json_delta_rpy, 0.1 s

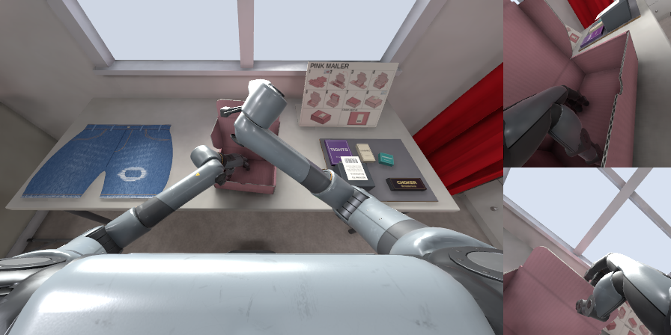R 574 -11 305, 38 0 -93, 93 -1 38, 31, tips 17 23 123, 26 71 124, 6 70 124, -15 71 121. L 488 66 18, 2 0 -100, -62 78 -1, 87, tips 17 6 124, 28 -99 124, 6 -97 124, -17 -99 121. Base. Camera 114 1 668, 53 0 -85, 0 -100 0

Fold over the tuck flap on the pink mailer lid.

{"right": {"grip": 0.33}, "left": {"grip": 1.00, "middle": {"middle_x": 0.0, "middle_y": -1.2, "middle_z": -0.3}}}
